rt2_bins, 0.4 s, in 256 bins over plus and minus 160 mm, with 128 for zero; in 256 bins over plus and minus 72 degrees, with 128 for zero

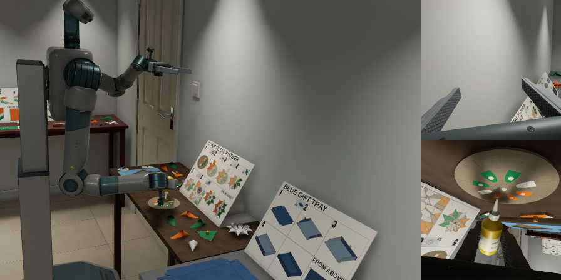R 461 -145 68, 46 78 -43, -86 51 0, 37. L 586 60 593, 66 -75 -7, -75 -66 3, 128. Camera -122 -1799 758, 42 87 -25, 91 -41 7

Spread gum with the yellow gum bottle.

0 149 45 147 127 128 112 199 128 127 128 128 128 128 0
